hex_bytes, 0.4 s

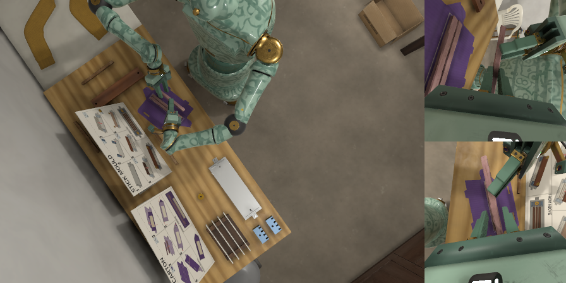R -210 1398 297, 12 80 -59, -56 -44 -70, 32. L -177 1404 253, -5 35 93, 28 -89 35, 12. Base. Camera 1528, 1 100 5, 100 -1 0

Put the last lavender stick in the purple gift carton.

8827B860B7CE78A911B5D800800800800800800FFC800800800
